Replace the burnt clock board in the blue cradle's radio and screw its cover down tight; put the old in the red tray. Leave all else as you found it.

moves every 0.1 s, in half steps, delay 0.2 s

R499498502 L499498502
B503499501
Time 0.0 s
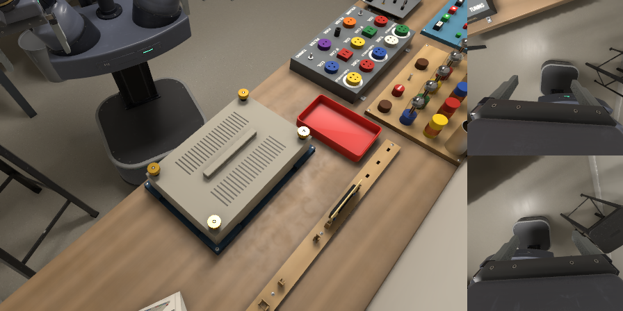C557 R390616392500600500410500455110e334544446 L481618439500600500410500456110e471545515

B509497505
B519494511
B529491517
B538488522
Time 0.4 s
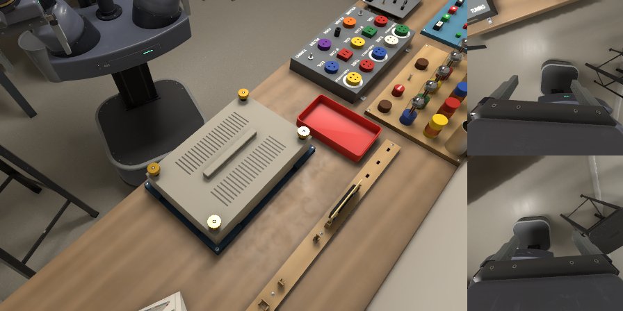C557 R392616390500600500411500455110e335545444 L482617437500600500411500455110e471545514

B545486525
B552485529
B557484532
B561482535
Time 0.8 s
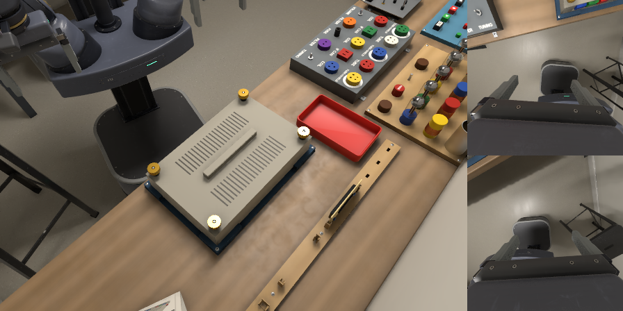C557 R403616372500600500414500449110e342545424 L489617425500600500414500449110e473545502

B563481536
B566480537
B565481536
B564482536
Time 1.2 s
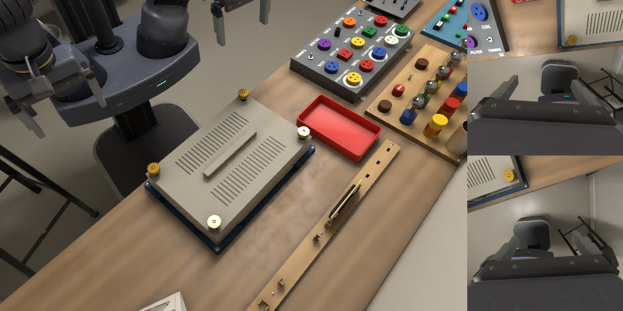C557 R422616346500600500420500440110e355545393 L502617409500600500420500440110e478545484

B560483534
B555483531
B549485528
B542487524
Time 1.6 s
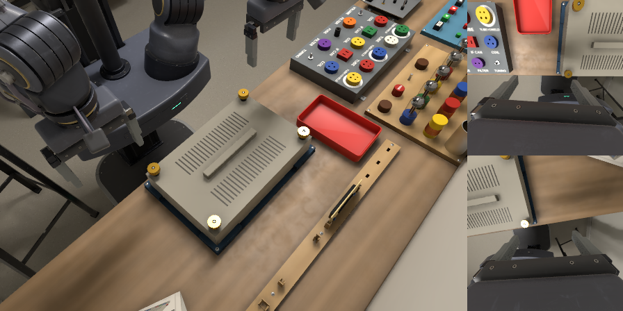C557 R444616323500600500427500432110e373545362 L518618393500600500427500432110e485545466

B535490520
B526492514
B515495509
hold
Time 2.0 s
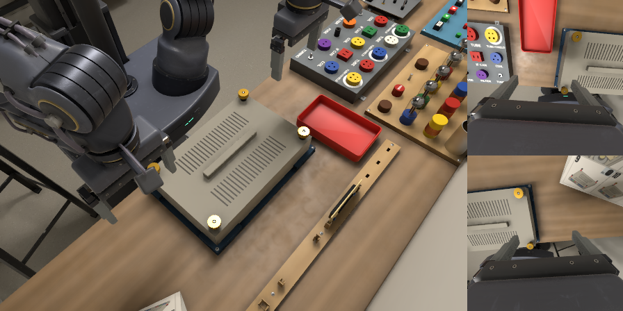C557 R460616309500600500432500427110e387544341 L528617384500600500432500427110e491545454

hold
hold
hold
hold
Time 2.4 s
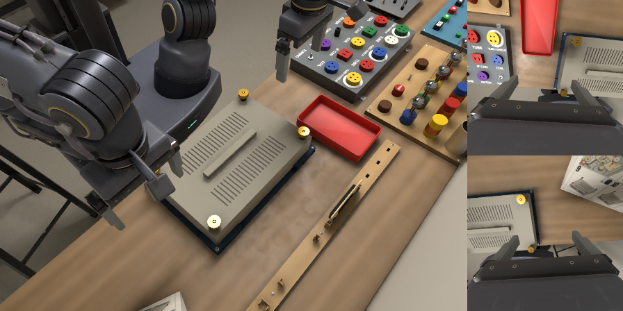C557 R461616308500600500433500426110e390544337 L529617384500600500433500426110e492545452

hold
hold
R503502502500532500460 L498502496500544500460
R509506501500562500460 L500506488500586500460
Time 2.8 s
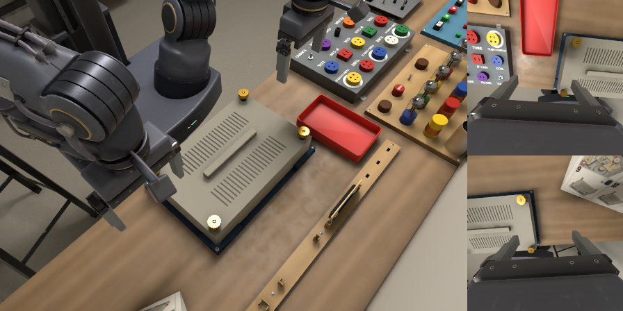C557 R462616308500600500433500426110e391545337 L529617384500600500433500426110e493545451

R520512498500574500460 L500512477500604500460
R527518498500574500460 L500516467498604499500
R539526498500576500460 L503522454498606499460
R546530498498574499460 L502528447500602500460
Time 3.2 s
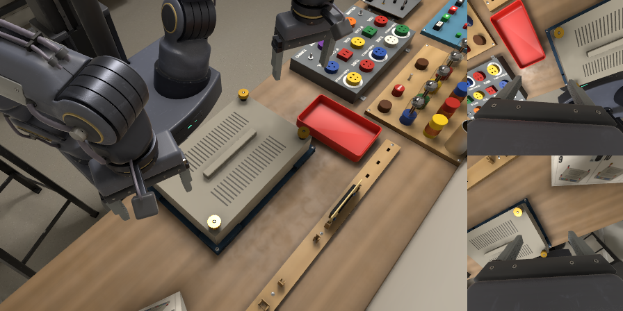C557 R466619307500600500405500469080e395545336 L530620379500600500401500488081e496545447

R552536497498576499469 L501532442500604500466
R552536497500574500500 L501532442500604500500
R548540499500576500500 L503534443498604499500
R543540499498574499500 L502536447498602499500
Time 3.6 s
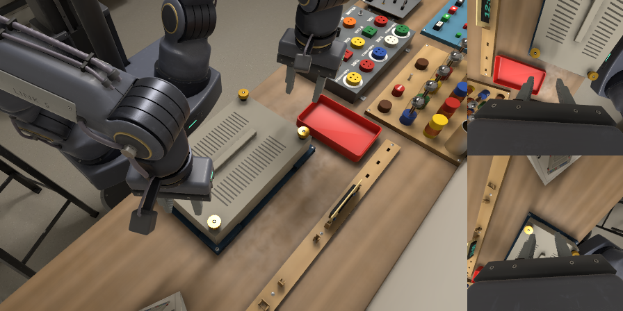C557 R476626307500600500402500517036e403545334 L530626368500600500416500554039e502547440

R533538500498574499500 L500538458498604499500
R523534500498574499500 L500536469500604500500
R512528500499576497500 L498530485500604500500
R504524500501576498500 L499524494498606499500
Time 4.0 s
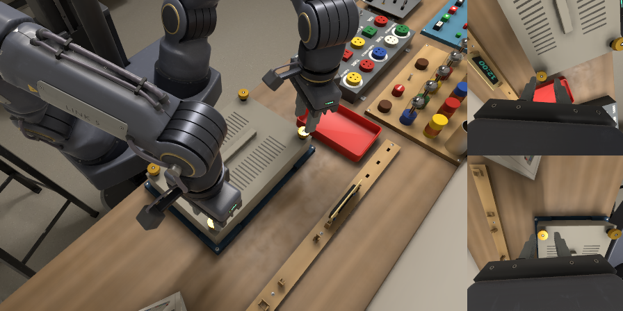C557 R484634306499600500426500567036e415547333 L531634357500600500477500597036e510552430

R499516502500574500500 L499516502498604499500
R497510501500570500500 L499512502500596500500
R499504502500542500500 L499506502500558500500
hold
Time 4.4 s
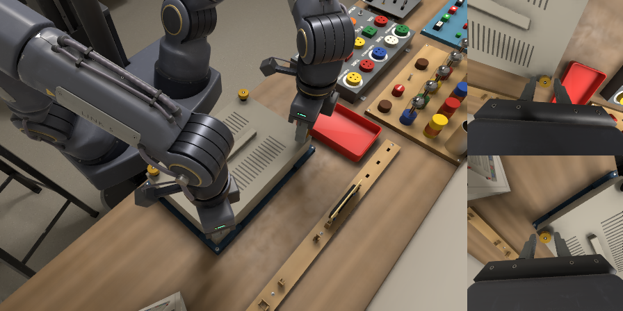C557 R486639306500600500473500596036e420548335 L531639356500600500553500585036e516556429

R499498502498502499500 L497498501500504500500
R497498501 L497498501500500500500
R497498501500500500500
hold
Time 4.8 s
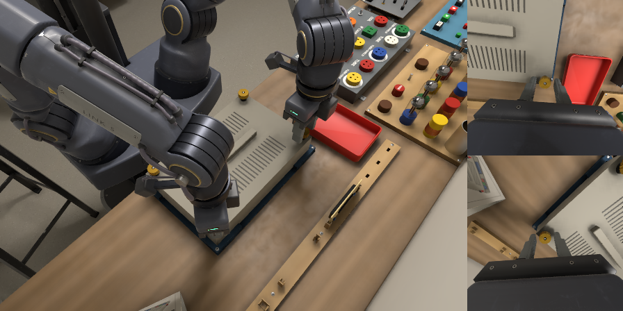C557 R486640306500600500486500599036e421548336 L531640356500600500567500574036e517557429

hold
hold
L499498502
R496498502 L498496503
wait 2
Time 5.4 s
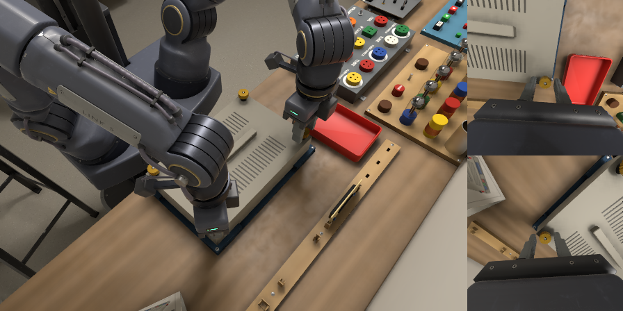C557 R485640306500600500486500599036e421548336 L531640356500600500566500575036e517557429

hold
R499498502500500500492 L500500500500500500492
hold
R499500502 L497500501
hold
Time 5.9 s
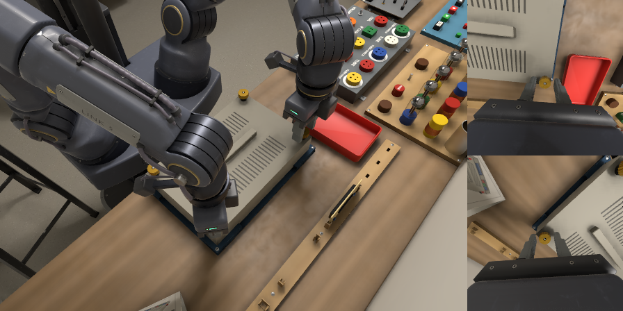C557 R485639306500600500486500599036e421548336 L531640356500600500566500575036e517557429

hold
hold
R499498502500500500472 L499498502500500500472
hold
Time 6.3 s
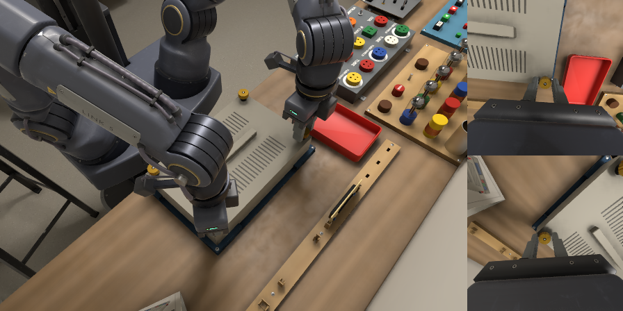C557 R485640306500600500486500599028e421548336 L531640356500600500566500575028e517557429

hold
hold
R499498502500492500500 L499498502500492500500
R499498502500450500500 L499498502500450500500
R499498502500404500500 L499498502500404500500
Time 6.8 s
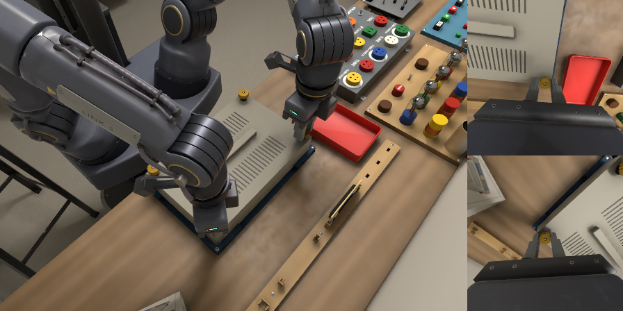C557 R485640306500600500485500599023e421548336 L531640356500600500566500575022e517557429

R499498502500382500500 L499498502500382500500
R498498503501380498500 L499498502500382500500
R498498503501380498500 L499498502500380500500
R498498503500382500500 L499498502500380500500
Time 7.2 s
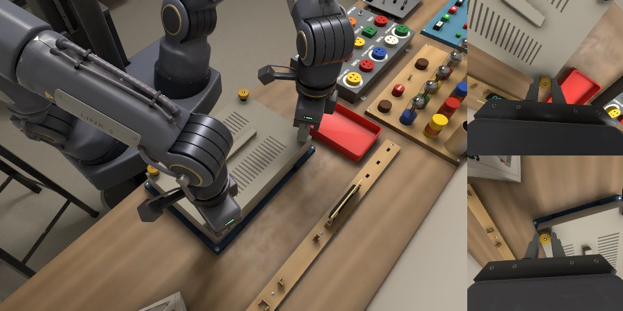C557 R485640306500600499433500575023e419548333 L531640356500600500514500599022e514555428

R499498502500380500500 L499498502500380500500
R498498503502378501500 L499498502500380500500
R498498503502378501500 L498498503500378500500
R498498503500380500500 L498498503500378500500
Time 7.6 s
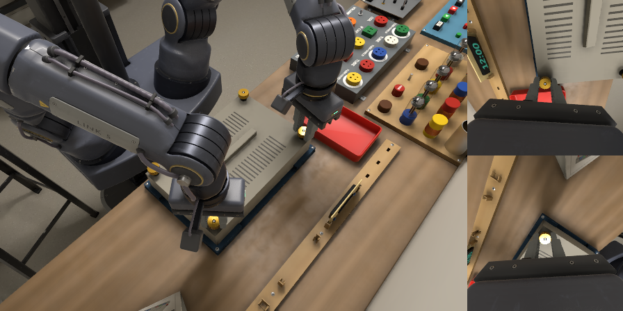C557 R485640306500600499400500495022e417550329 L531640356500600500432500574022e510553426

R499498502500382500500 L498498503502382501500
R497498501500380500500 L499498502502380501500
R497498501500378500500 L498498503502380501500
R497498501500380500500 L498498503500380500500
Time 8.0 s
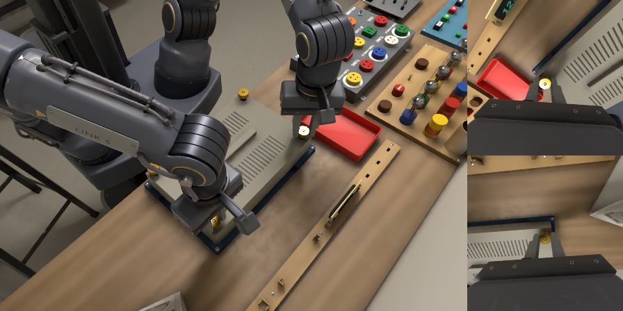C557 R485640306500600500441500419022e415551325 L531640356500600499400500492022e505551424

R497498501500382500500e493514474 L496498502500382500500
R497498501500380500500 L496498502500380500500
R497498501500380500500 L497498501500380500500
R497498501500382500500 L497498501500380500500
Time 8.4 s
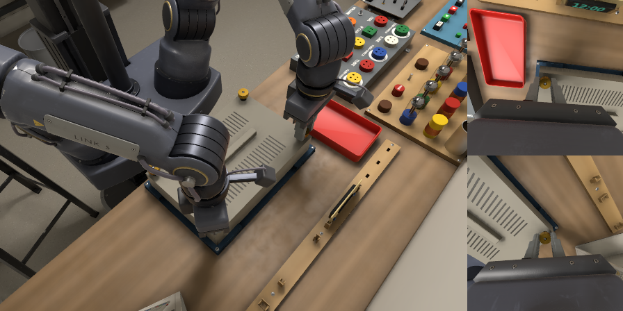C557 R485639306500600500528500404022e413553320 L531640356500600500444500417022e501549421

R497498501500380500500 L497498501500380500500
R497498501500382500500 L497498501499382502500
R497498501500380500500 L497498501499382502500
R497498501500380500500 L497498501500380500500
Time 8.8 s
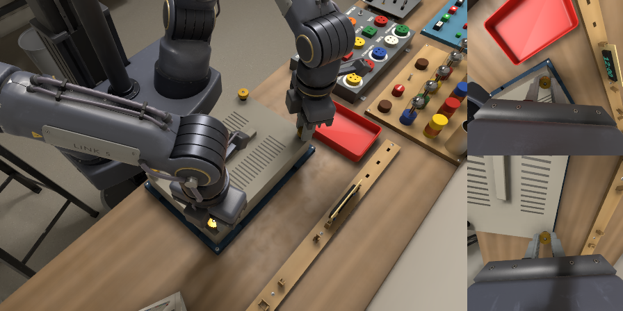C557 R485639306500600500592500462022e411556316 L531640356500600500531500405022e496548418

R497498501500380500500 L497498501500380500500
R499498502500386500510 L497498501500388500510
R499498502500430500507 L498498499500432500507
L498498499500474500500
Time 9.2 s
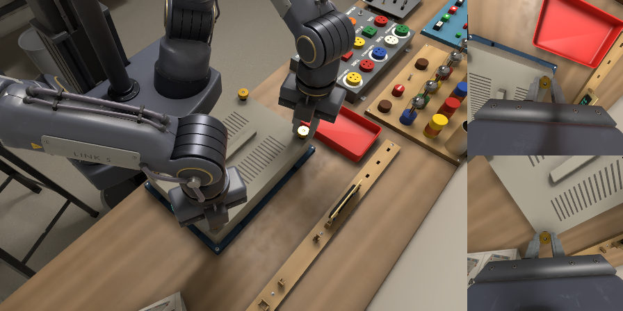C557 R485639306500600500582500557022e410560310 L531640356500600500596500474022e490547414

hold
R499500502500508500500 L499498502500508500500
R499500502500550500500e502498504 L499498502500550500500
R499498502500594500500 L501500503500594500500
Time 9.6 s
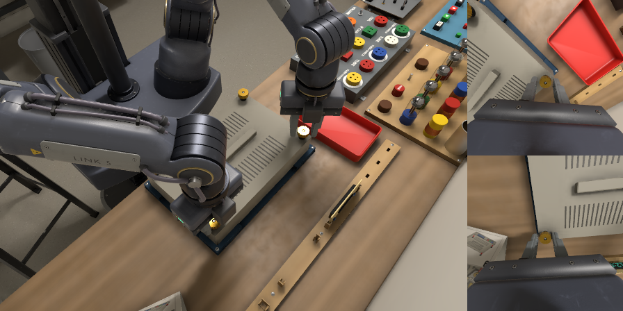C557 R485639306500600500569500572029e410560310 L531639356500600500600500494029e489547413

R501498503500614500500 L500500504500614500500
R499498502498618499500 L498498503500618500500
R499498502498622499500 L499498502500622500500
R499498502500618500500 L499498502500618500500
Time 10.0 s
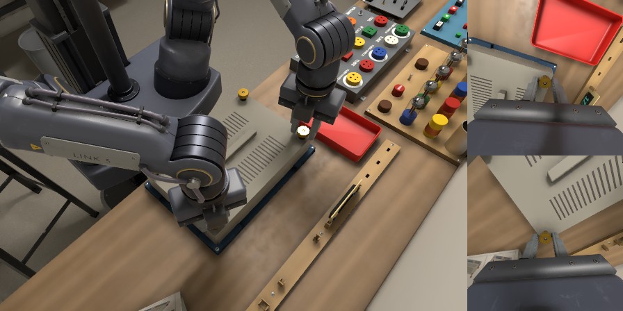C557 R485639306500600500599500512029e411557314 L531640356500600500573500431029e494547417

R499498502500618500500 L499500502500618500500
R499498502500622500500 L499500502500620500500
R499498502500620500500 L499498502500620500500
R500498500500620500500 L499498502500622500500
